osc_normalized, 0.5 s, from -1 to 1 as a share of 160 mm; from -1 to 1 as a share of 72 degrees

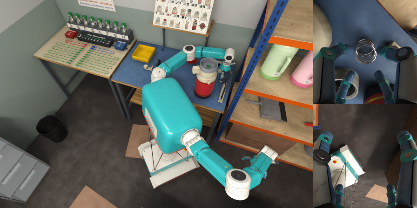R 335 -505 829, 0 -2 -100, -96 -30 0, 126, tips 0 -72 124, 72 0 123, 0 73 123, -73 0 123. L 600 195 825, -1 0 -100, 62 -78 -1, 55, tips 0 34 123, 35 0 123, 0 -35 123, -35 0 123. Base. Camera -256 -611 2019, 18 54 -82, 92 -40 -6

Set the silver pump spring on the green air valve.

[0.000, 0.000, 0.000, 0.000, 0.000, 0.000, -1.00, 0.000, 0.000, 0.000, 0.000, 0.000, 0.000, 0.000, 0.000, 0.000, 0.000, 0.000, 0.000, 0.006, -0.004, -0.071, 0.000, 0.000, 0.000, 0.13, 0.000, 0.000, 0.000, 0.000, 0.000, 0.000, 0.000, 0.000, 0.000, 0.000, 0.000, 0.000, 0.000, 0.000, 0.000]
